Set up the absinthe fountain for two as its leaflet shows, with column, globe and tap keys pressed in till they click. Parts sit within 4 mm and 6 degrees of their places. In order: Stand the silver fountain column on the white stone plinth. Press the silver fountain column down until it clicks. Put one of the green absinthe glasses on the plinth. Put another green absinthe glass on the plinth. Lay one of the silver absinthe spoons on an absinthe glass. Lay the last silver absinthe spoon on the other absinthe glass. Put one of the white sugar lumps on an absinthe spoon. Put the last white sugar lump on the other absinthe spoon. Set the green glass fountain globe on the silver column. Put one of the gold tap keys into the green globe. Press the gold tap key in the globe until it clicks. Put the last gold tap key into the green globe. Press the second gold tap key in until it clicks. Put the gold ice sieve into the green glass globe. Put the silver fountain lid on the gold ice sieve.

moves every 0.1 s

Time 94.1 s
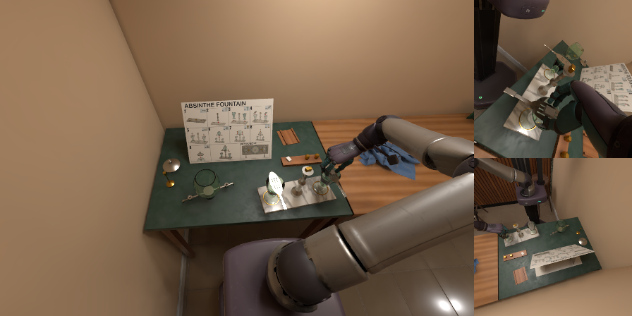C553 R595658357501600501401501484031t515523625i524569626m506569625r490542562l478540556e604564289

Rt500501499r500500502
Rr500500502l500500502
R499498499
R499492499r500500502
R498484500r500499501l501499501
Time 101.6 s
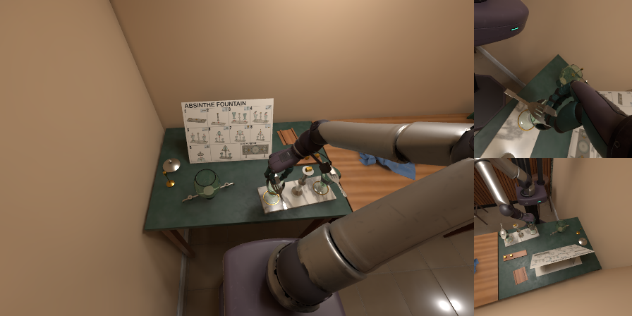C552 R538653344500600500402500479014t516530624i524560626m506559625r490541559l478540554e588547288

hold
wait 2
R499502499500499500500
R499504499500498500500t500506498i499496499
R499506499500497500500
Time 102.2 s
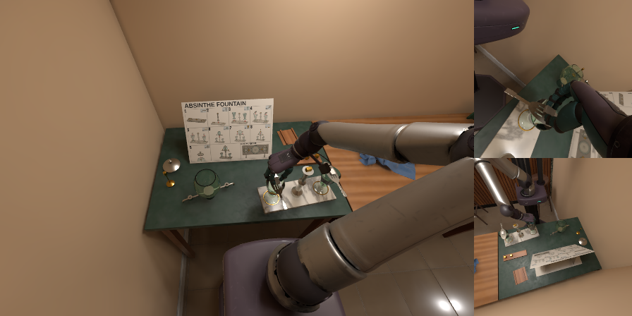C552 R538654344500600500402500478014t516530624i524560626m506559625r490541559l478540554e588548289

R500507499
R500508499
R500507499
R500505499
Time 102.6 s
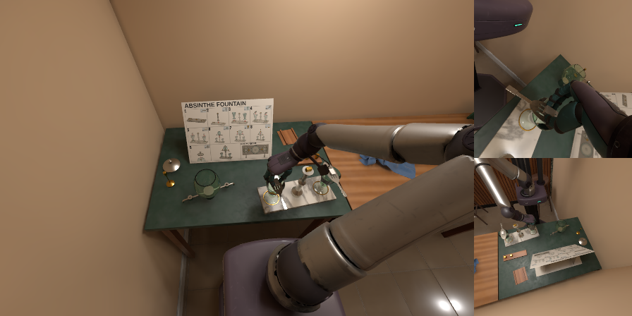C552 R538657344500600500403500476014t515530624i524560626m506559625r490541559l478540554e590550291

hold
hold
hold
Rt500505499i500497499m500498499
Rt500502500i500499500m500499500
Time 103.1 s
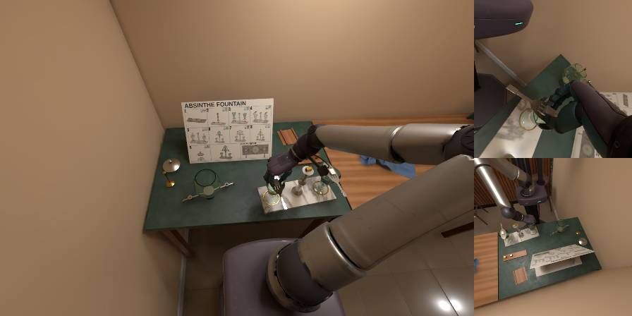C552 R538658344500600500403500476014t515530624i524560626m506559625r490541559l478540554e590550292

Rt500499500i500501500m500501500
Rt500497500i500504500m500503500
Rt500495500i500505500m500505500
Rt500484500i500518500m500518500r500500502l500500502
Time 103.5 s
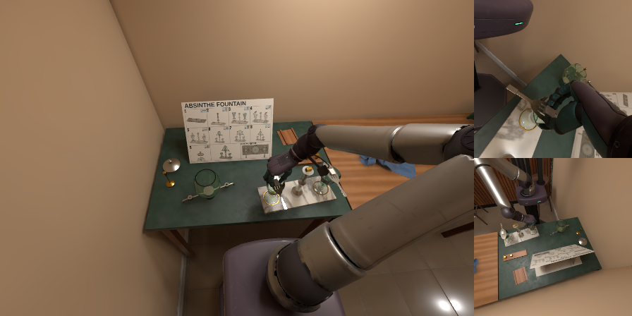C552 R538658344500600500403500476021t515527624i524563626m506562626r490541559l478540554e590550292

Rt500474500i500527500m500528500
Rt500467499i500534499m500531500
Rt500474498i500528498m500528499r500500502l500500502
Rm500518499
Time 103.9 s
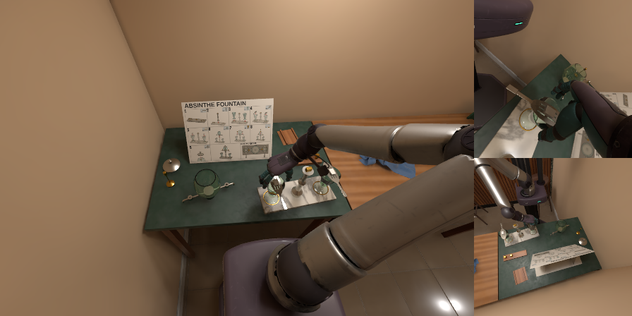C552 R538658344500600500403500476091t515493624i524600626m506598626r490541561l478540556e590550291

Rr500500502
Rr500500502l501500501
Rr500500502l501500501
Rr500500502
Rl500499501
Rr500499501
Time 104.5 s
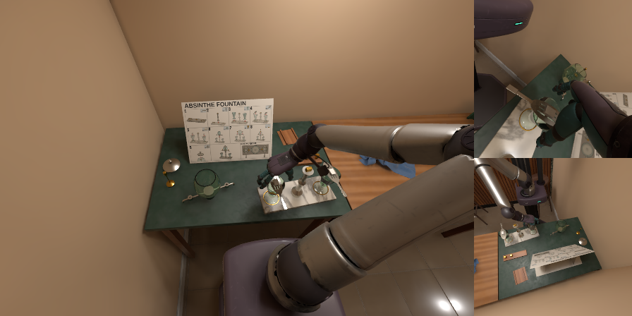C552 R538658344500600500403500476096t515488623i524606624m506606625r490540565l478539559e590550291

Rr500499501
Rl501500501
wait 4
R500498499
R500492499
R498484499
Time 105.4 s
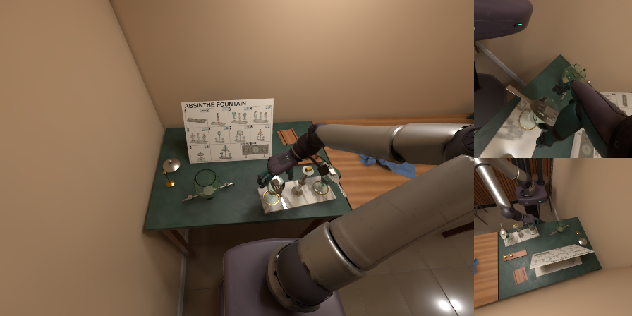C553 R538656344500600500403500476096t515488623i524606624m506606625r490540566l479539560e589550291

R492476499
R482473500
R466477502500502500500
R452483504
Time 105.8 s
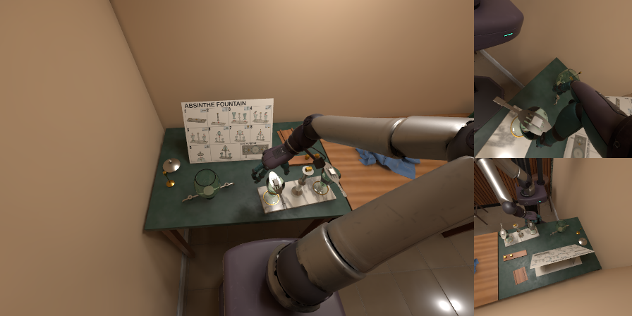C552 R530648345500600500403500477096t515488623i524606624m506606625r490540566l479539560e585545289

R442489504499503500500
R438493504500503500500
R437496504500504500500
R437498504500504501500
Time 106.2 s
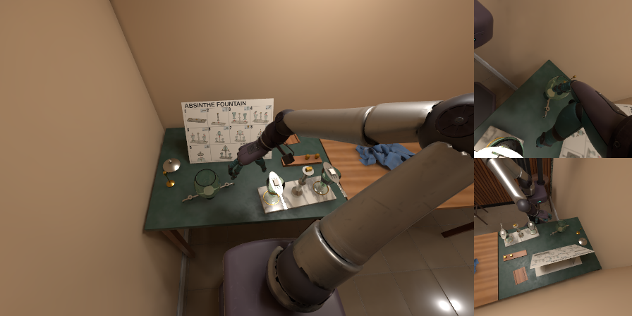C552 R509645347501600500402501481096t515488623i524606624m506607625r490540566l479539560e577543296

R437500505500504501500
R437501505501503501500
R438504505501503501500
R441506504501503501500
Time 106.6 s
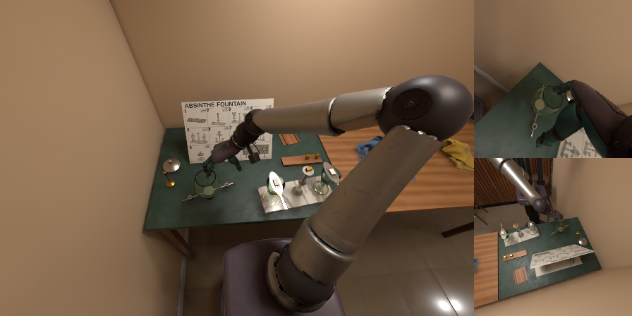C553 R486646349501600499401501485096t515488623i524606624m506607625r490540566l479539560e568544307

R449509503500503501500
R459510502
R472512501
R483511501501501500500
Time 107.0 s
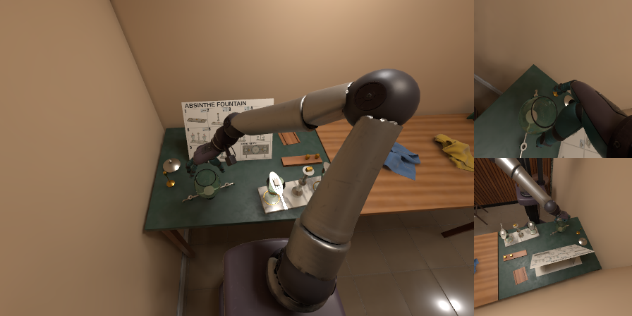C553 R472650350500600499401500487096t515488623i524606624m506607625r490540566l479539560e559547316

R492510500
R497507500
hold
hold
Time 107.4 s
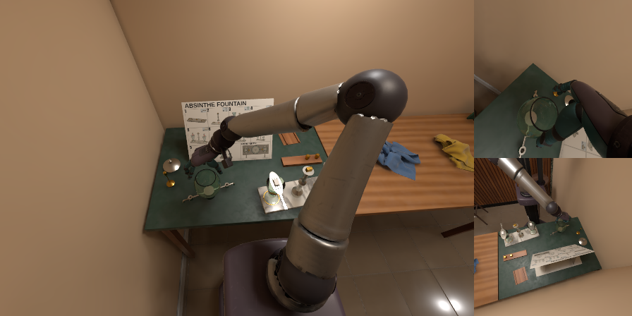C553 R470653350500600500401500488096t515488623i524606624m506607625r490540566l479539560e556548318

hold
hold
hold
hold
R502499499
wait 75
R500506500500500501500
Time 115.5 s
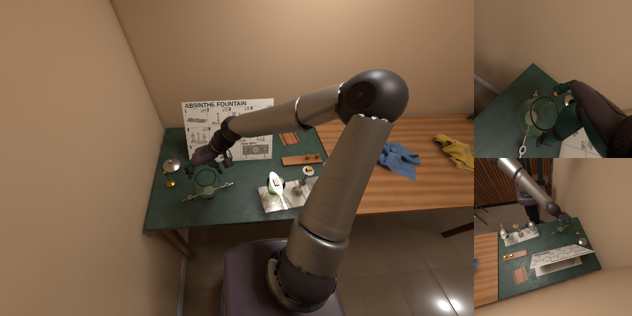C553 R471653350500600500401500488096t515488623i524606624m506607625r490540566l479539560e557548318

R500513500501500501500
R500519500
R500521499
R500521498
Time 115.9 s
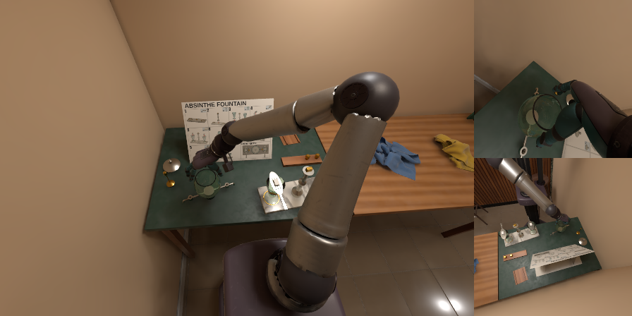C553 R470659350500600500401500488096t515488623i524606624m506607625r490540566l479539560e557551322

R501520499
R501516499
R501512499
R501507499
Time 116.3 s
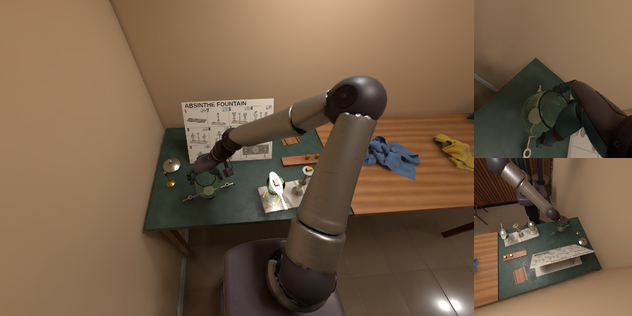C553 R470665350500600500401500488096t515488623i524606624m506607625r490540566l479539560e556555326

hold
hold
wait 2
Ri499499500
hold
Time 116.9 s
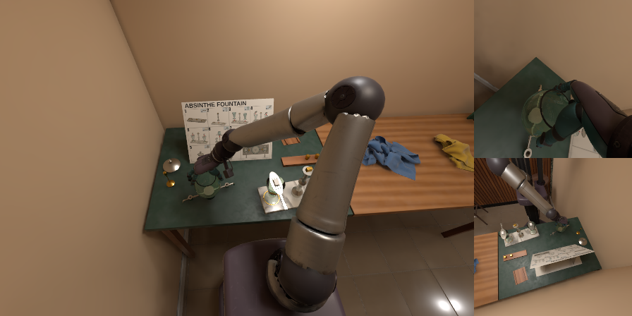C553 R470666350500600500401500488096t515488623i524606624m506607625r490540566l479539560e556556327

hold
hold
Rt500511502i500491501m500495500
hold
Rt500506501i500497501m500495500
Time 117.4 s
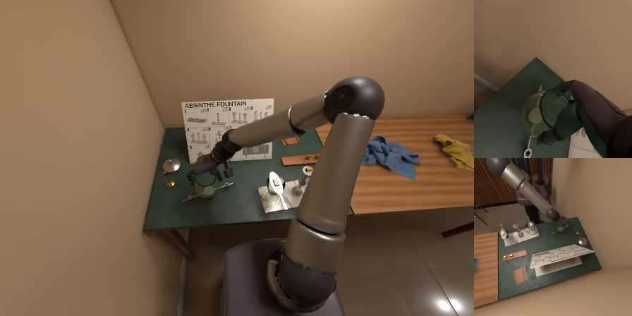C553 R471666350500600500401500488096t515491623i524603624m506603625r490540566l479539560e556556327

Rt500508502i500494502
Rt500520503i499487503m500492501r500500498l500500498
Rt501532502i499480503m500486501r500500497
Rt502538501i499478502m500483500l501500497
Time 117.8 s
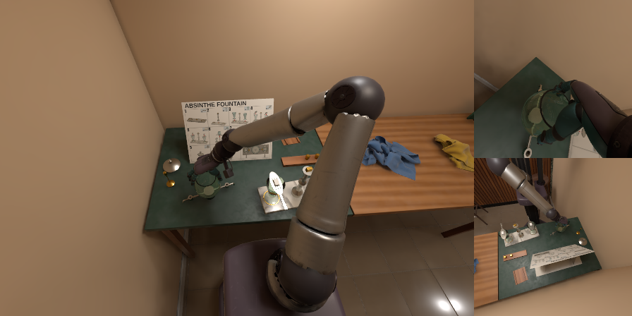C553 R470666350500600500401500488095t514492624i524602625m506602625r490540564l479539558e556556327

Rr500500497
Rr500500497l501501498
Ri498480503l500500498
Rr500500497l500500498
hold
Rr500501497l500501498
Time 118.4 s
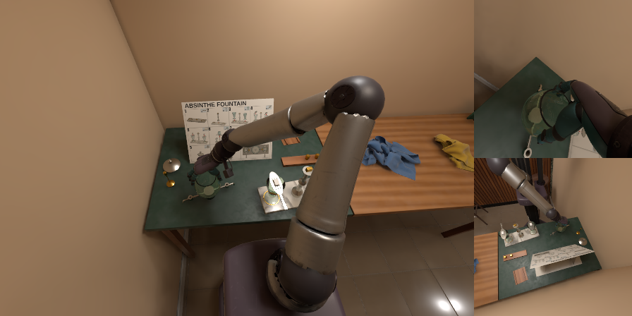C553 R471666350500600501401500488094t515492624i524602624m506602625r490540560l479540554e556555327

R501497499
R501494499
R500490499r500501498l500501498
R501483499
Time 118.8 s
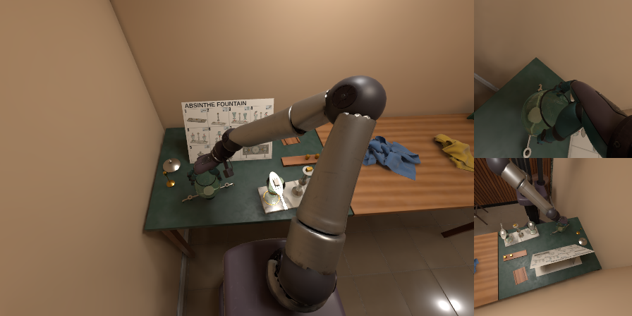C553 R471665350500600500401500488094t515492624i524602624m506601625r490541557l478541552e556555326

R502476499
R505468499500501500500r499502499
R509461499
R515456499500502500500
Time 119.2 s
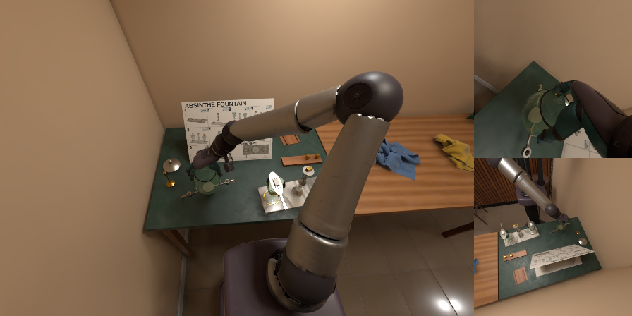C553 R472655350500600500401500488094t515492624i524602624m506601625r490543556l478542551e558549319

R522452499
R530451499500502500500
R537451499500502500500
R544454499499503500500
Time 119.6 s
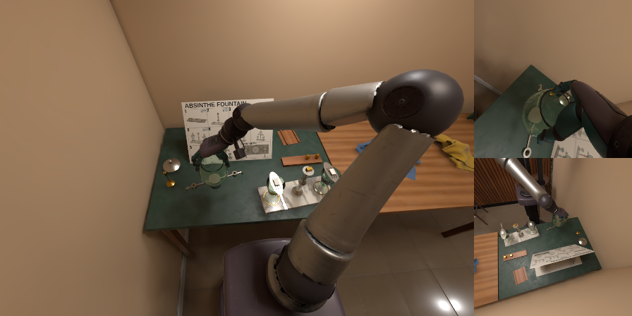C553 R479640350500600501400500490094t515492624i524602624m506601625r489543556l478542551e564541304

R548457499499503500500
R552461499499503500500
R555464499500503500500e503486455
R557468499500503500500e500489459
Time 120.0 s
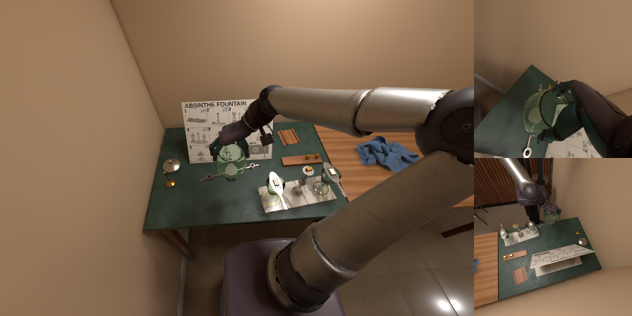C553 R499624350499600501400499494094t515492624i524602624m506601625r489543556l478542551e567535286

R559470500499503500500e499492464
R560473500499503500500
R561474499
R561476499500503499500
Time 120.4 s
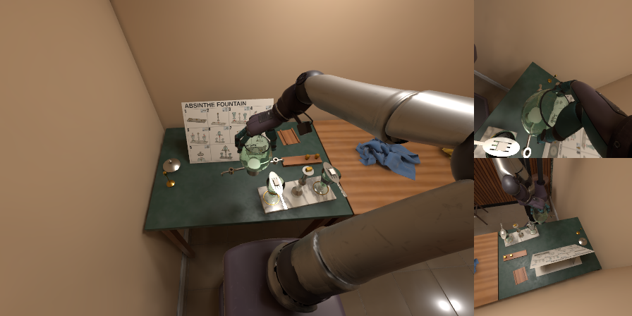C553 R519615351499600501400499498094t515492624i524602624m506601625r489543556l478542551e567533274

R562477499
R562479499500503500500
R562480499499503500500
R561483499499503500500
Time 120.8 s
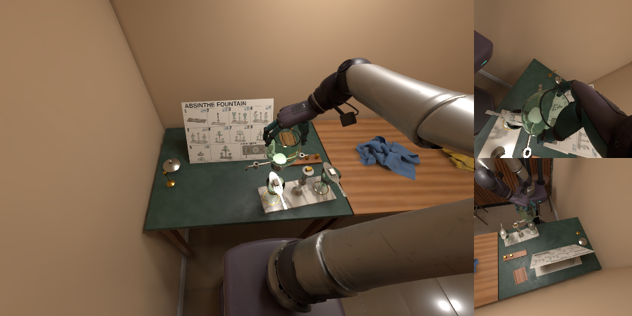C552 R541608351499600501400499502094t515492624i524602624m506601625r489543556l478542551e570534269

R558486499
R554492500500502499500
R548498500
R538503499
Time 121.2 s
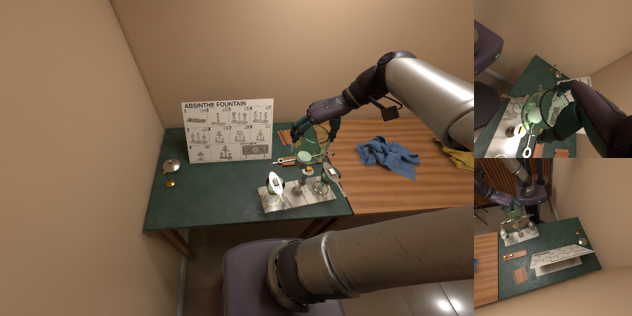C552 R560605351500600501400500504094t515492624i524602624m506601625r489543556l478542551e576537268

R526508499500501500500
R515510499
R506509499
R502506499
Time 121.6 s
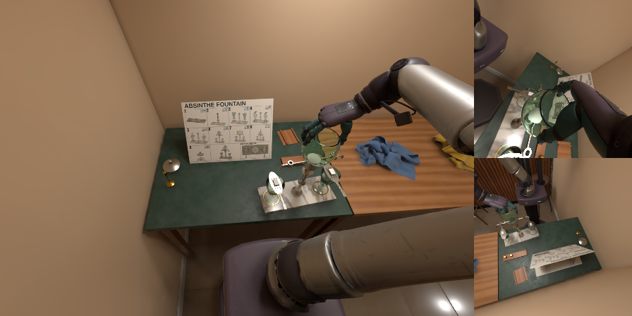C552 R568608351499600501400499505094t515492624i524602624m506601625r489543556l478542551e580539268

hold
hold
hold
Rt502536501i497479503m501484501
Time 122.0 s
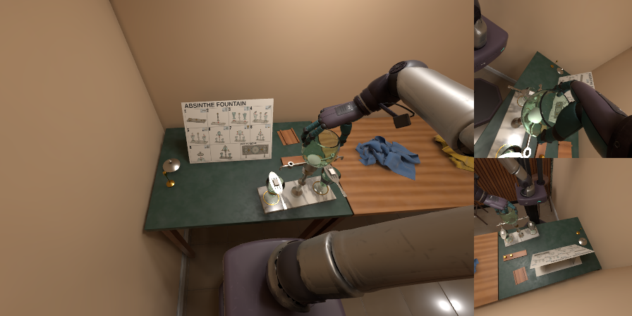C552 R568609351500600501400500505094t515492624i524602624m506601625r489543556l478542551e581539268

hold
hold
R498498498
hold
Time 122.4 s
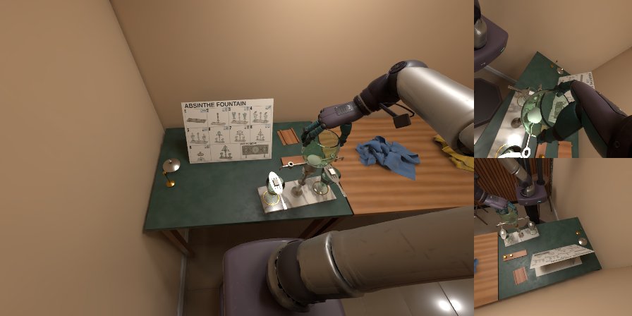C552 R568609351500600501400500505094t516492624i523602625m506601626r489543556l478542551e581539268

hold
hold
hold
Rt500536501
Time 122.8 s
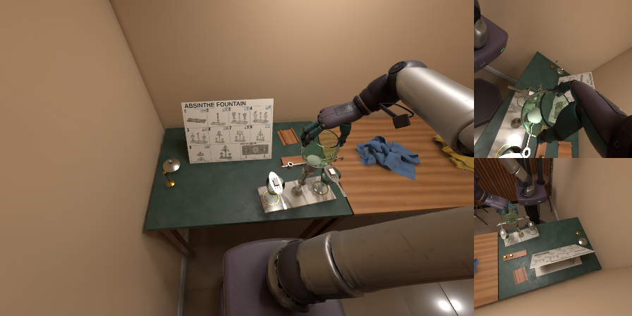C552 R567609351500600501400500505094t516492624i523602625m506601626r489543556l478542551e581539268

hold
hold
R500500500500499500500
R500503501
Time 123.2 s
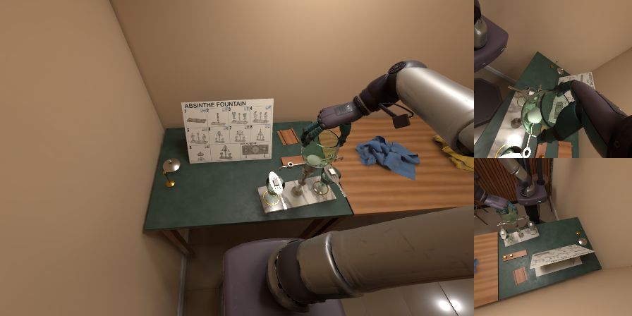C552 R568610351500600501400500504094t515492624i523602625m506601626r489543556l478542551e581539269

R500506501
R500507500500499500500
R500507499
R500507499
